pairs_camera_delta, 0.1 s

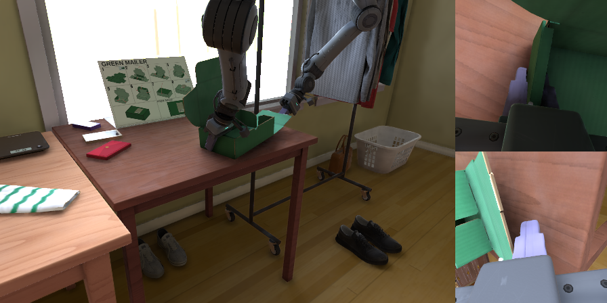R 219 -130 1346, -59 80 -13, 44 45 78, 0. L -57 -22 1096, -32 66 68, 63 -38 68, 13. Base. Camera 429, 1 -92 -39

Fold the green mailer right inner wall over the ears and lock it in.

R: position x=-6 y=-13 z=-14 grip=+1 | L: position x=+2 y=+1 z=+3 rotation rx=-3.1 ry=-1.4 rz=+3.3 grip=-9 | base forward=+0 left=+0 turn_left=+0.0
